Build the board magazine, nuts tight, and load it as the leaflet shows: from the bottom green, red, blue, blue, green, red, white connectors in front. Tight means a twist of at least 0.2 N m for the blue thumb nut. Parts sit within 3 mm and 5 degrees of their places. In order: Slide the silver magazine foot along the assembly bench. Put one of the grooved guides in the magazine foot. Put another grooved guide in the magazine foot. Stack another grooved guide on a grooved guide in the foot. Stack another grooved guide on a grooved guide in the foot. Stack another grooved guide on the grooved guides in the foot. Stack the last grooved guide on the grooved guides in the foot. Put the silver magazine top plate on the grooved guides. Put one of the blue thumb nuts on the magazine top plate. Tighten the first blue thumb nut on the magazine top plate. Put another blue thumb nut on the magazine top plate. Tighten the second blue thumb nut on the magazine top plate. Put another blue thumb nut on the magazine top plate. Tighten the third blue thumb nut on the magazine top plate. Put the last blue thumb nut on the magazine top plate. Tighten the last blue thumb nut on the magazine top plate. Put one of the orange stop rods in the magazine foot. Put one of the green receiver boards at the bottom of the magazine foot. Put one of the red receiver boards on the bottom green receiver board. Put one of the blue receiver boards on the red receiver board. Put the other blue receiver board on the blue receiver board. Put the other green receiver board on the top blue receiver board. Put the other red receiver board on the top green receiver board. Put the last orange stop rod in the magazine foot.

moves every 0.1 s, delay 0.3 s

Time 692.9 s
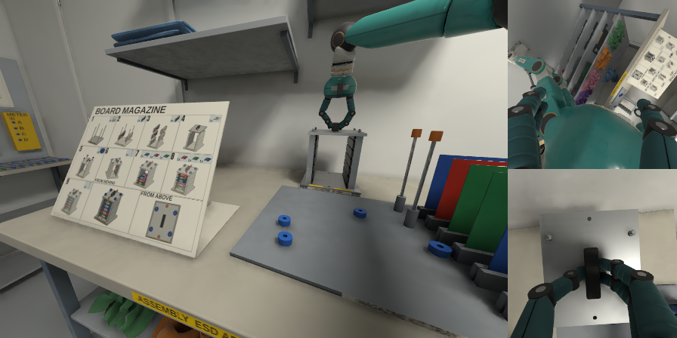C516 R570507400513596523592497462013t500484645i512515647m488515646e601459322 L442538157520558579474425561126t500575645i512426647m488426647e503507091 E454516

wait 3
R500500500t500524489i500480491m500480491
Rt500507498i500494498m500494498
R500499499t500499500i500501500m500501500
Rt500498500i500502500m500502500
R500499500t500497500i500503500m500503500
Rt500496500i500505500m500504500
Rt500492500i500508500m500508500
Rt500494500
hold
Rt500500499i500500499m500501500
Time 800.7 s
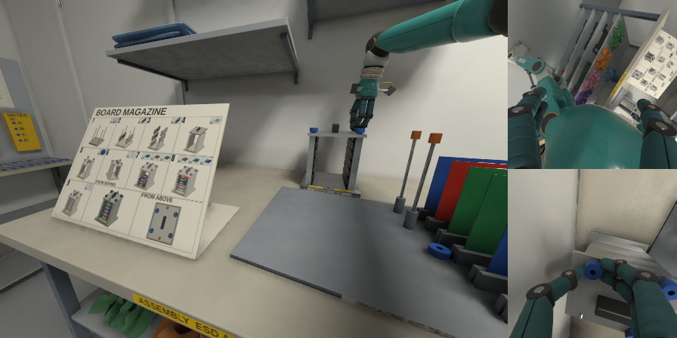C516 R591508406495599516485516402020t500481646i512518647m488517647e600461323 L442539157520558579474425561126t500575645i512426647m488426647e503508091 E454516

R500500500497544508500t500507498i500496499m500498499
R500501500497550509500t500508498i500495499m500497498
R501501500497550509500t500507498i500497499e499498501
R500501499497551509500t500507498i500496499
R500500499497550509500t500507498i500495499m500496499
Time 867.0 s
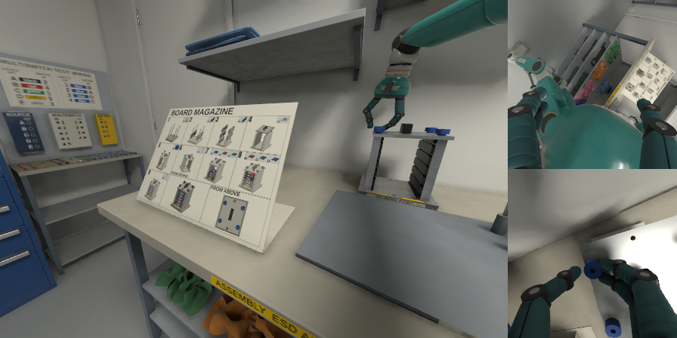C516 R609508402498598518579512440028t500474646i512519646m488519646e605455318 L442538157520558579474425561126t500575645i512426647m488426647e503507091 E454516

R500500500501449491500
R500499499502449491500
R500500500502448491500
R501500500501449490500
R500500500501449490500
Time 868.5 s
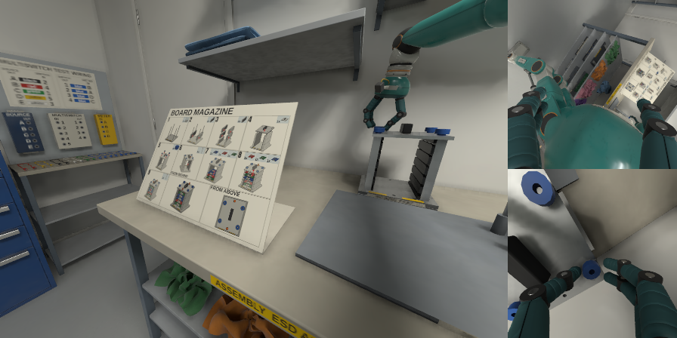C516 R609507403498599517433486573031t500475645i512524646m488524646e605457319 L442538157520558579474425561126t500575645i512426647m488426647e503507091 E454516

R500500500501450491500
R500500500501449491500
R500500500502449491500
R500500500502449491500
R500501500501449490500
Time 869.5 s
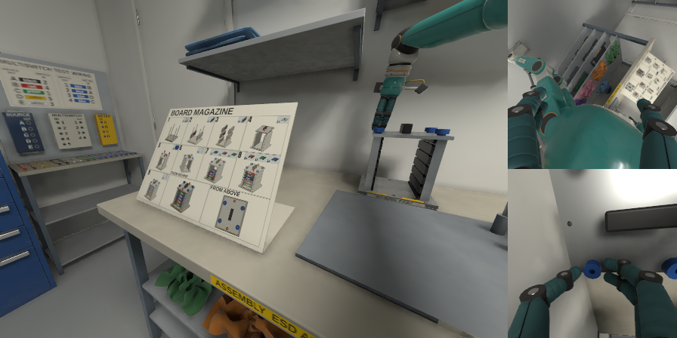C516 R609508403499599517458515411031t500475645i512524646m488524646e605457318 L442538157520558579474425561126t500575645i512426647m488426647e503507091 E454516

R500500500
Rt500503500i500496500m500497500
R500500500500501500500t500504500
R500500500500502501500t500504500i500496500m500496500
R500500500500504501500t500504500i500496500m500496500
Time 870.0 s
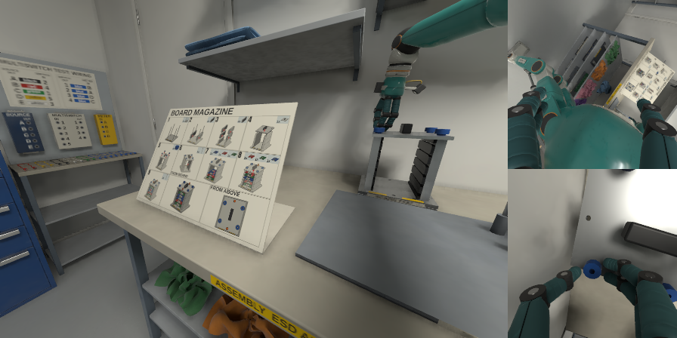C516 R609508403498598518474517405031t500476645i512523646m488524646e605456318 L442538157520558579474425561126t500575645i512426647m488426647e503507091 E454516

R500501500499507501500t500504500i500496500
R500501499499512502500t500499500i500496500m500496500
R500500499499518503500i500499500
R501500500499531506500i500501500m500496501
R500500500499544508500m500496501
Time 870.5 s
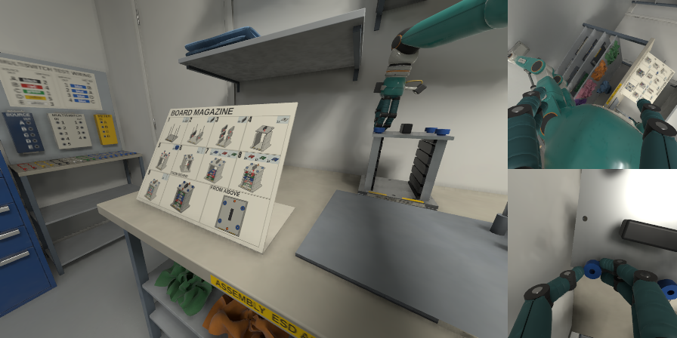C516 R609508403498598517463515409021t500479646i512518646m488519646e605457318 L442538157520558579474425561126t500575645i512426647m488426647e503507091 E454516

R500500500499550509500m500496500
R500500500499550509500t500502499i500498499m500499499
R500500500499551509500t500506498i500495499m500497498
R500501500499551509500t500509497i500493498m500495497
R500500500499551510500t500507498i500495499m500495498
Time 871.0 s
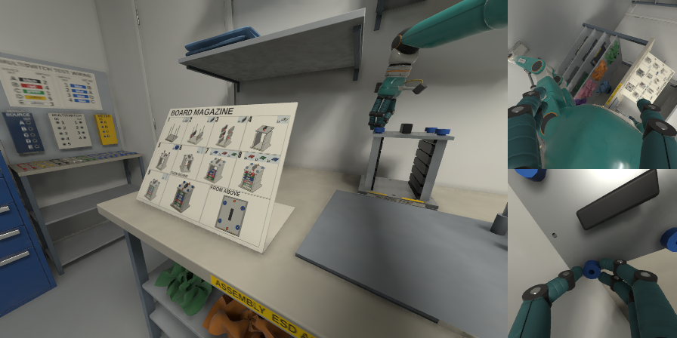C516 R609508402498599517407505463021t500478645i512518646m488515647e605457318 L442538157520558579474425561126t500575645i512426647m488426647e503507091 E454516

R500500500499550510500t500505499i500497499m500496499
R500500500498551510500t500504499
R500500500498551509500
R499501500499550509500
R499501500499551509500
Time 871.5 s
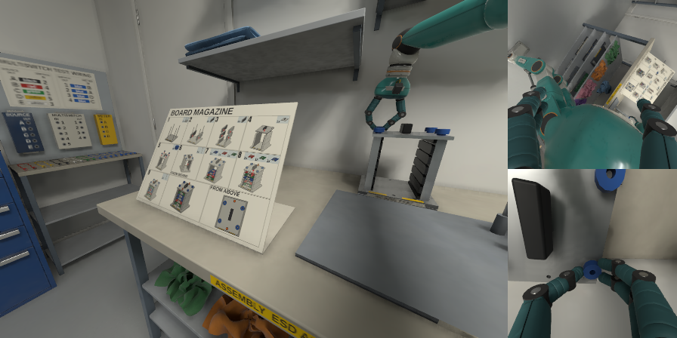C516 R610508403498599517418489556019t500480645i512516646m488516647e605458319 L442538157520558579474425561126t500575645i512426647m488426647e503507091 E454516

R500501500499551510500
R500500500499551510500t500504499i500495498m500494497
R500500500499550509500t500505499i500494498m500493497
R500501501499551509500t500506499i500493498
R500501500499551509500
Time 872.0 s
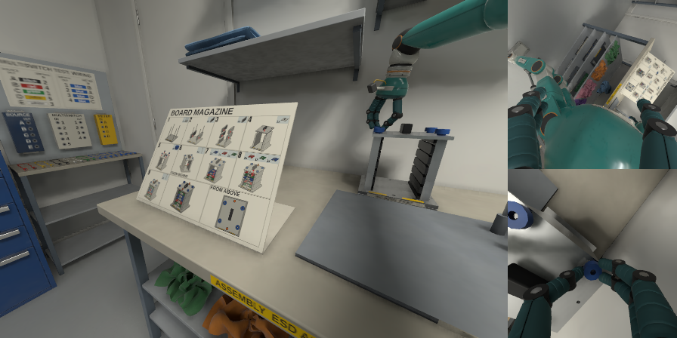C516 R610508402497599517501483599019t500480644i512517646m488516647e605457318 L442538157520558579474425561126t500575645i512426647m488426647e503507091 E454516

R500500500499551510500
R500501500499551510500i500493497
R500501500499551509500
R500501500499551509500
R500501500499550509500
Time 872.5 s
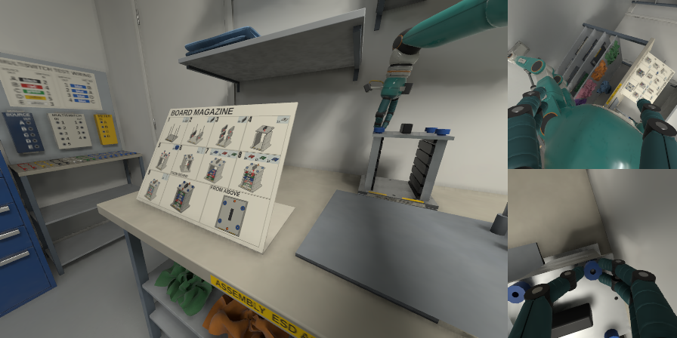C516 R609508402497598517584493554018t500480645i512516646m488515646e605456318 L442538157520558579474425561126t500575645i512426647m488426647e503507091 E454516

R499500500499550509500m500495500
R499500501499551510500
R499501501499551510500
R499501501499551510500
R499501501499551509500t500508497i500496499m500496499
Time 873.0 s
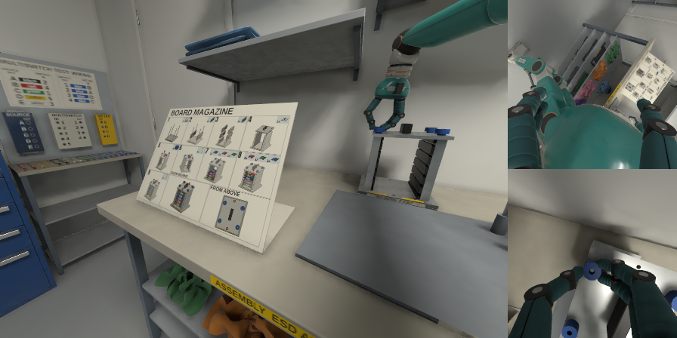C516 R610508402498598518592509461018t500479646i512515645m488514646e605456318 L442538157520558579474425561126t500575645i512426647m488426647e503507091 E454516

R500501501499548509500
R500501501500529506500
R500500501500510502500
hold
Rt500507497i500498500m500498499
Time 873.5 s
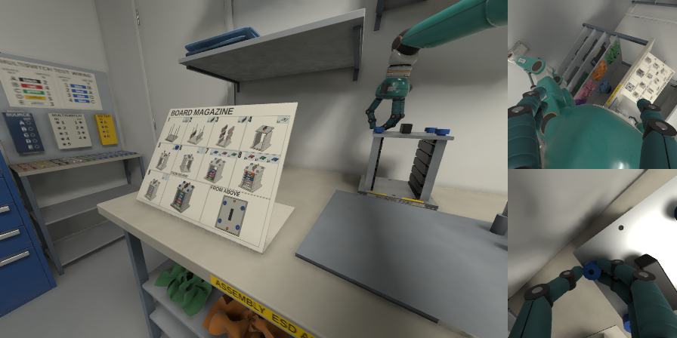C516 R609508402498598517531517407018t500479646i512514645m488514646e605456318 L442538158520558579474425561126t500575645i512426647m488426647e503507091 E454516

hold
R500500501501499500500t500504499i500499500m500499500
R500500501501496500500t500501500i500499500m500499500
R500499501500492499500t500498500i500501500m500501500
R500499501500487498500t500497500i500502500m500502500
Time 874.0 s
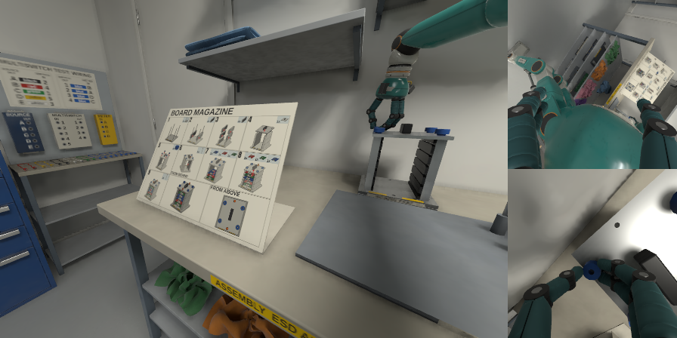C516 R609508402498598517531517406019t500479646i512515645m488515646e605456318 L442538157520558579474425561126t500575645i512426647m488426647e503507091 E454516

R500499501501477496500t500496500i500503500m500504500
R500499501502464493500t500497500i500503500m500504500
R500499500502455492500
R500500500501452491500
R500500500501452491500m500502500
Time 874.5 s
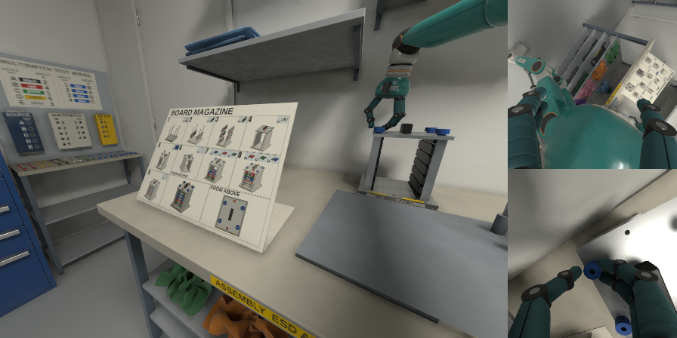C516 R609508403498598518564515425026t500475646i512518646m488518646e605456318 L442538157520558579474425561126t500575645i512426647m488426647e503507091 E454516

R500500500501451491500t500501500i500502500m500503500
R500499500501451491500i500503501
R500500500501452491500m500503500
R500500500501452491500e499497500
R500500500501452491500
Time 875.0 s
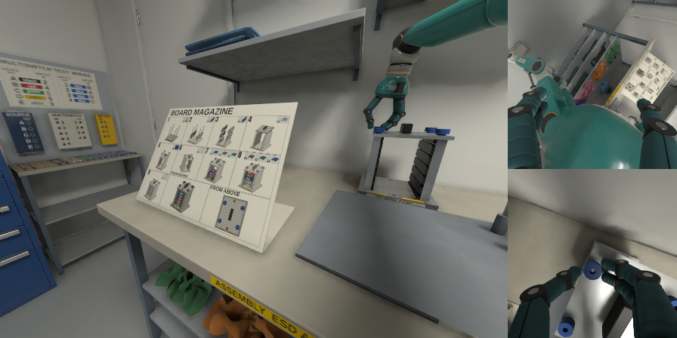C516 R609507403498598518600501507029t500475646i512521646m488522646e605457318 L442538157520558579474425561126t500575645i512426647m488426647e503507091 E454516

R500499500501452492500i500501500
R500500500501451492500
R501500500502451491500
R501500500502452491500
R500499500501452491500
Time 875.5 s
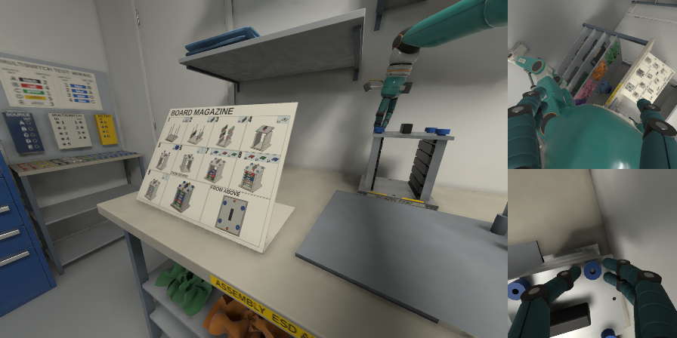C516 R609507403497598517553487584031t500475646i512523647m488524646e605457318 L442538157520558579474425561126t500575645i512426647m488426647e503507091 E454516

R499501500501452491500
R500502500501452491500
R500501499501452491500
R500501500501460493500
R500500500500480496500
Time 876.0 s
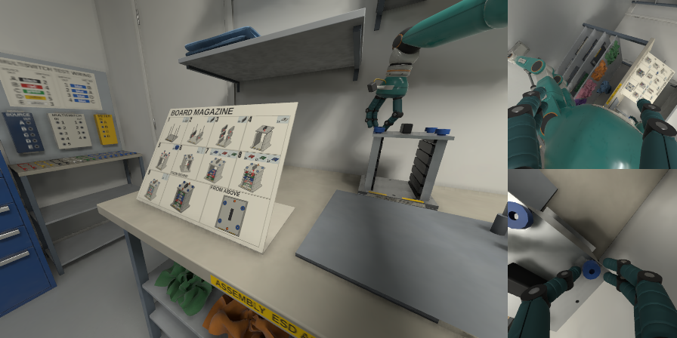C516 R609508403498599517464483592031t500475646i512523647m488524646e605457318 L442538157520558579474425561126t500575645i512426647m488426647e503507091 E454516

R500500500500495499500
hold
hold
R500500500500502500500t500506499i500495500m500496500
R500500500500503500500
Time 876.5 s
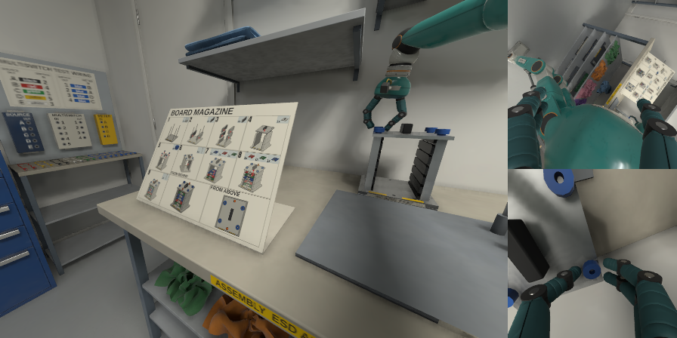C516 R609508403497599517432486572031t500475646i512523647m488524646e605458318 L442538157520558579474425561126t500575645i512426647m488426647e503507091 E454516

R500500500500504501500t500506500m500496500
R500500500500506502500t500500501i500495500m500496500
R500500500500511502500t500499500i500495500m500496500
R500501500499518503500i500495500m500496500
R500501500499531506500i500495500m500496500
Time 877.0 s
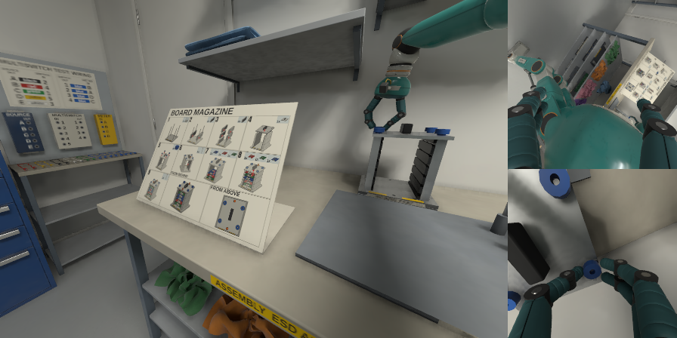C516 R609508403497599517438485577022t500480646i512518647m488519646e605457318 L442538157520558579474425561126t500575645i512426647m488426647e503507091 E454516

R500501500499543508500i500501500m500496500
R500500499499547508500m500495500
R501500500499548509500t500503499i500497499m500499499
R501501500498548509500t500506498i500494498m500496498
R500501500498548509500t500509497i500491497m500493497
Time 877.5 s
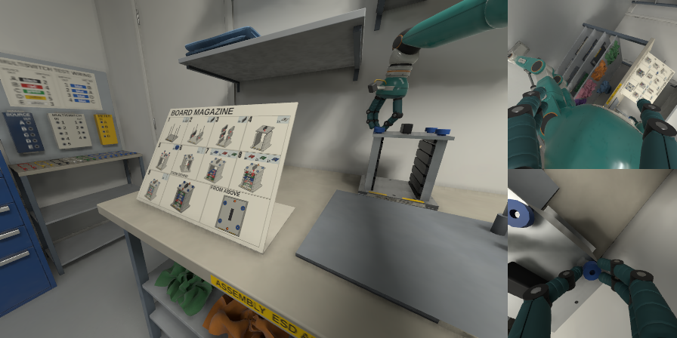C516 R609508402498598517497483598021t500478646i512516647m488516647e605456318 L442538157520558579474425561126t500575645i512426647m488426647e503507091 E454516

R500501500499549509500t500507498i500493498
R500500499499549509500t500507498m500492497
R500500499499548509500
R500501499498548509500
R499501499498548509500
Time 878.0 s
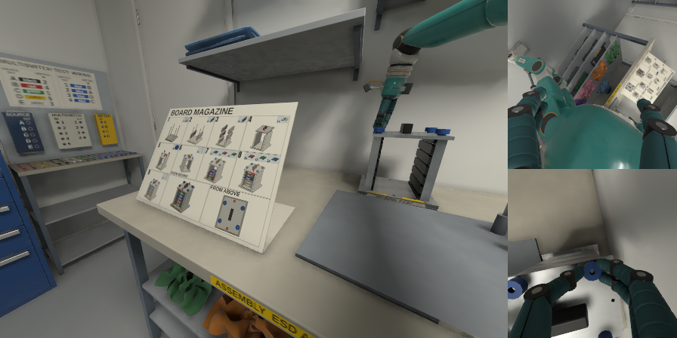C516 R609508403497598518579491561017t500480645i512514646m488516646e605456318 L442538157520558579474425561126t500575645i512426647m488426647e503507091 E454516

R499501499499549509500
R500501499499549509500
R499501499498546509500
R499500499500484497500
R499500498t500509497i500499500
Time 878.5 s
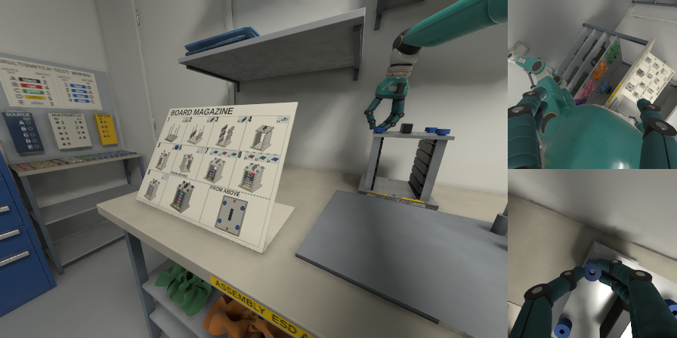C516 R610508403498598519594508466017t500480645i512511646m488516646e605455317 L442538157520558579474425561126t500575645i512426647m488426647e503507091 E454516

hold
Ri500497499m500494499
hold
R499500499500498500500t500504498i500497499m500497499
R499499499500495499500t500501500i500499500m500500499
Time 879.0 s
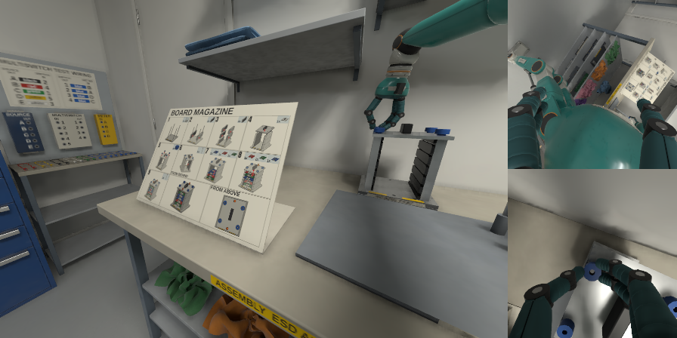C516 R610508403498598518599504487016t500480645i512512646m488515646e605456317 L442538157520558579474425561126t500575645i512426647m488426647e503507091 E454516

R499499499500491498500t500499500i500501500m500501499
R499498499500486498500t500497500i500503500m500503500
R499498499501476496500t500496500i500504500m500504500
R499499499501463493500t500495500i500508500m500505500
R500499500501454490500t500498500i500509499m500506500
R499500501501451490500i500507500m500504501
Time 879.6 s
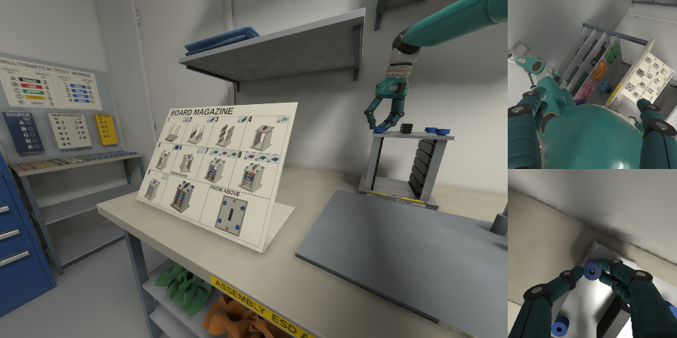C516 R609508403498598518600501504021t500478645i512515647m488517646e605455317 L442538157520558579474425561126t500575645i512426647m488426647e503507091 E454516

R500500500501451490500i500503500
R500500500501451490500
R500499500501451490500
R500500500501451491500
R500500500501451491500
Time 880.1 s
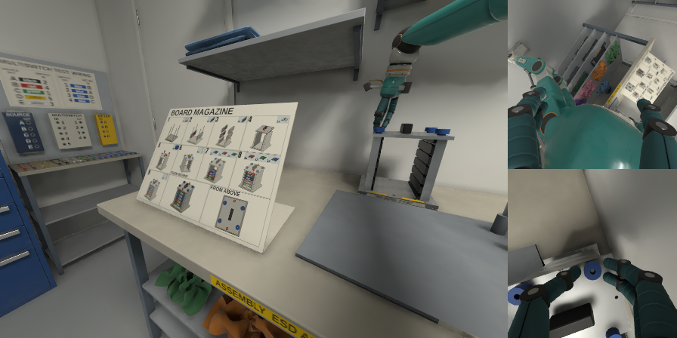C516 R609507403499598519551484585031t500475645i512524647m488523647e605454317 L442538157520558579474425561126t500575645i512426647m488426647e503507091 E454516

R500500500501451490500
R500500500502452490500
R500500499501451490500
R500499499501451490500
R500501500501451490500
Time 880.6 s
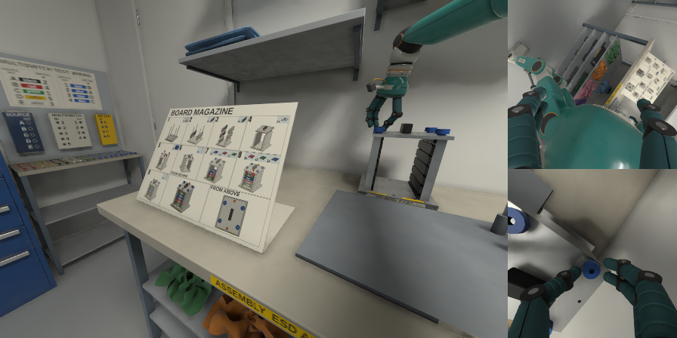C516 R609507403498598519469481593031t500475645i512524647m488523647e605452316 L442538157520558579474425561126t500575645i512426647m488426647e503507091 E454516

R500501500501451490500
R500501500501451490500
R500501500501461492500
R500501500501480496500
R500500500500494499500
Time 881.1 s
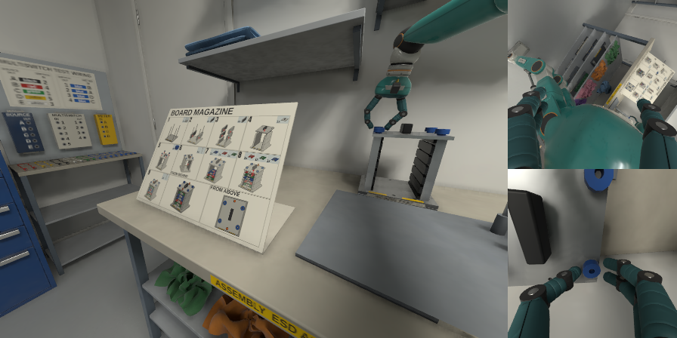C516 R609507402498598520404492528031t500475645i512524647m488523647e605452316 L442538157520558579474425561126t500575645i512426647m488426647e503507091 E454516

hold
hold
hold
R500502500t500505500i500495500m500494500
R500504500
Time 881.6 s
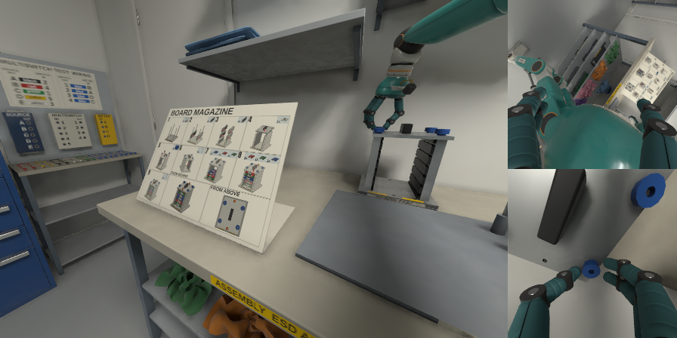C516 R609508402498598520400497501031t500475645i512524647m488523647e605452316 L442538157520558579474425561126t500575645i512426647m488426647e503507091 E454516

Ri500495500
Rt500499500i500495500m500494500
Rt500499500i500495500m500494500
Ri500495500m500494500
Ri500495500m500499500
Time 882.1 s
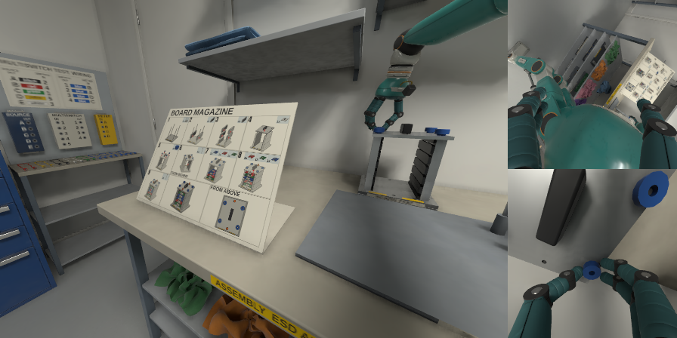C516 R609508402498598520400497501022t500479646i512519647m488517647e605452316 L442538157520558579474425561126t500575645i512426647m488426647e503507091 E454516

Ri500495500m500500499
Ri500495500
Rt500501500i500499500m500497499
R501501500500501500500t500512496i500492496m500489496
R501502500500508500500t500523490i500484492m500481492
R500501501500515500500t500529485i500478489m500476489
R500500501500518500500t500528486
R500500501500518500500t500527487
